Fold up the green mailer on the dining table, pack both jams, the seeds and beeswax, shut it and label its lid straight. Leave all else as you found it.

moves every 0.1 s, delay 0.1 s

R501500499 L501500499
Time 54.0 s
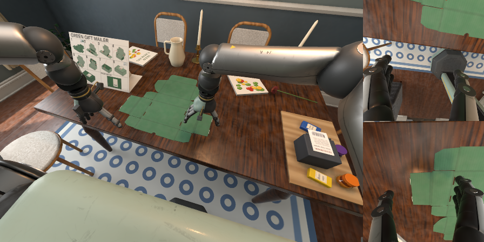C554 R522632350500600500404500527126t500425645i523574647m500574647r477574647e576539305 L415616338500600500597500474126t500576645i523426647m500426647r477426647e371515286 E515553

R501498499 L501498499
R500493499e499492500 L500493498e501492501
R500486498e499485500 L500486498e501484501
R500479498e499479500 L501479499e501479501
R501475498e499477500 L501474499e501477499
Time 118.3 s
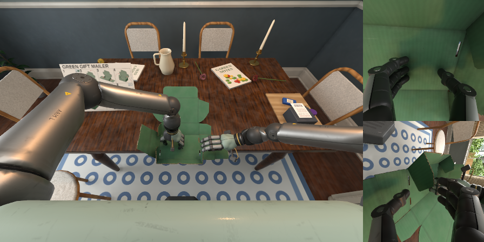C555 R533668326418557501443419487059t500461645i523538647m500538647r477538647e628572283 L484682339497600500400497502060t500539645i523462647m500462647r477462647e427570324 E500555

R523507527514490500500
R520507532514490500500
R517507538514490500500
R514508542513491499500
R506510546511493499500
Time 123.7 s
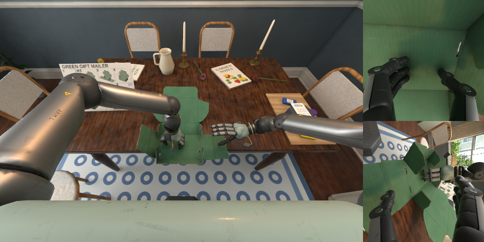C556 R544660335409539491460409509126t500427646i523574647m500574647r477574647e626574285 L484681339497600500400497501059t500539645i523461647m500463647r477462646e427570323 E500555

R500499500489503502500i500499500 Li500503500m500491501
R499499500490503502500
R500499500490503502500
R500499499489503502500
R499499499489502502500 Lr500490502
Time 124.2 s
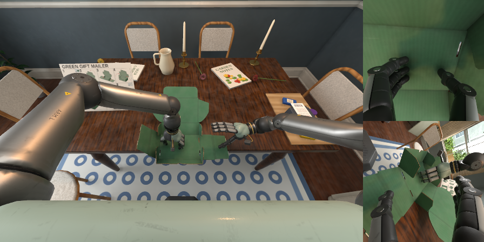C556 R545659335407533488464411529126t500425645i523574647m500574647r477575647e625577285 L484681339497600500400497501059t500539645i523461646m500462646r477462646e427570323 E500555

R499499499489502502500 Li500504501
R500499500490503502500 Lm500490501
R500499500489503503500
R500499499486504503500 Li500504500
R500498499484504503500 Lr500490501
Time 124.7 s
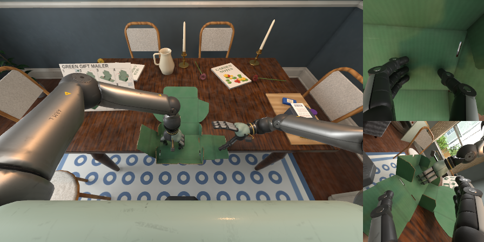C555 R545658335405526486470418549126t500425645i523574647m500574647r477575647e625580284 L484681339497600500400497501061t500539645i523461647m500461647r477462647e427570324 E500555

R500498499483504503500 Li500504500m500493501
R499498500483504504500
R499498500484504503500
R499498499484504503500 Li500504500m500494501
R499498499485504503500
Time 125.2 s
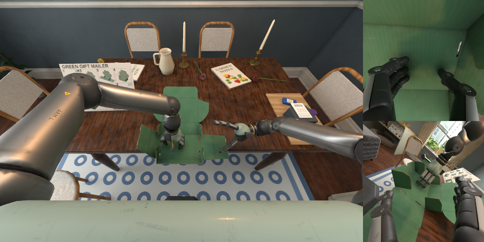C556 R545656335402516487480436574126t500425645i523574647m500574647r477575647e624585282 L484681339497600500400497501061t500539645i523462647m500460647r477462647e427570323 E500555

R498499500486504503500
R498499500487504503500 Lm500495501
R498499500488503502500
R498498500489503502500
R497498500490503502500e502502495 Lm500496501
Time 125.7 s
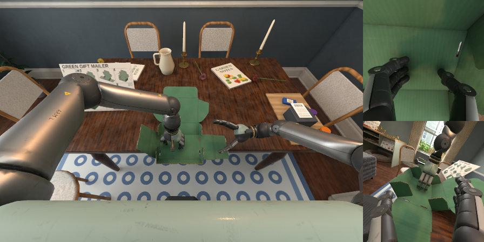C555 R544654335401508491488458590126t500425645i523574647m500574647r477575647e624589279 L484681339497600500400497501061t500539645i523462647m500460647r477462647e427570324 E500555

R497499500490503502500
R497499501491502502500
R497500501492502502500
R497500501493502502500 Lm500497501
R496500501493502501500 Lm500497500r500490500
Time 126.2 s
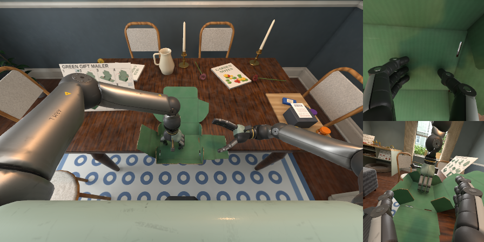C555 R543653335400503495494474596126t500425645i523574647m500574647r477575647e624592276 L484681339497600500400497501061t500539645i523462647m500460647r477462647e427570324 E500555

R496500501494502501500
R496500501495501501500 Lm500498500r500489500
R495500501496501501500
R495500502497501501500 Lm500498501r500490501
R495501501497501500500
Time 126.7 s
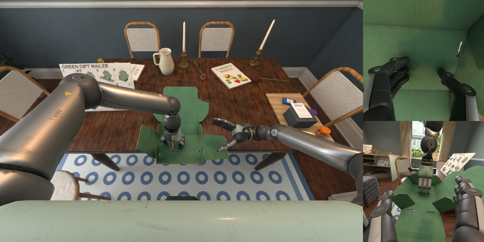C556 R541652336400500497497485599126t500425645i523574647m500574647r477575647e623594275 L484682339497600500400497501061t500539645i523463646m500461646r477461646e427570323 E500555

R494500501498501500500
R493500502 Li500502501
R485501506
R476501510 Lm500498502r500491502
R471502510 Lm500499502
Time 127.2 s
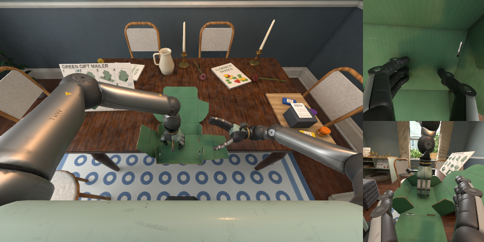C555 R537652337400500498498488599126t500425645i523574647m500574647r477575647e622596275 L484682339497600500400497501060t500539645i523463646m500461646r477461646e427570324 E500555

R470503509 Lr500492502
R471504508
R474505506 Li500501500
R482507504498500500500
R491509502495500500500 Lm500499501r500492501
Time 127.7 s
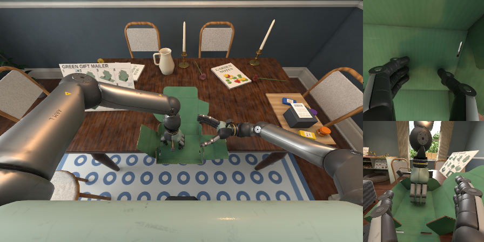C556 R522653342400500498498488599126t500425645i523574647m500574647r477575647e614602281 L484681339497600500400497501060t500539645i523463647m500461647r477461647e427570323 E500555

R496510501493500500500
R499509501493500499500
R499506501495500499500
Li500500501
Lm500500501r500493501
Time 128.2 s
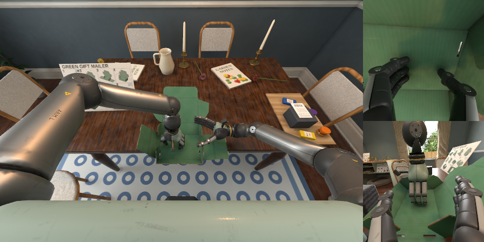C556 R519657343400500498498498600126t500425645i523574647m500574647r477575647e611604282 L484681339497600500400497501060t500539645i523463647m500461647r477461647e427570323 E500555

hold
Li500499500
R500504500497501500500
R500507499495501500500
R499507498495500500500
R499507496496500500500
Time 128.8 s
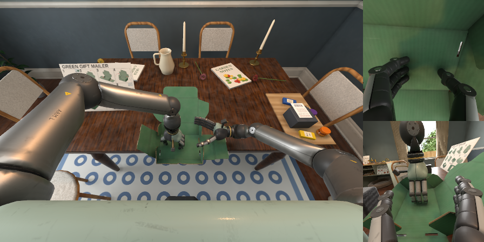C556 R519658343400500499499502600126t500425645i523574647m500574647r477575647e610605282 L484681339497600500400497501060t500539645i523463647m500461647r477461647e427570323 E500555

R499507493496500499500r500498500
R500507490 Li500498501m500501501r500494501
R500508488
R500508488r500497501
R499509487495500501500
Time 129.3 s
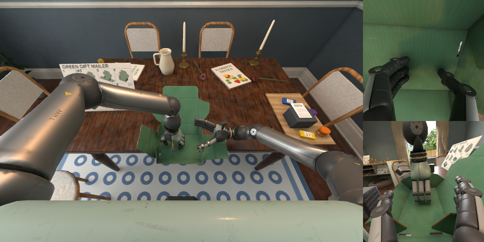C555 R519659340400501499499503600126t500425645i523574647m500574647r477575646e612605280 L484682339497600500400497501060t500539645i523463647m500461647r477461647e428570324 E500555

R500509486r500497501
R500509486
R500510488
R500510489 Li500497501
R500510491r500502499 Lr500495501
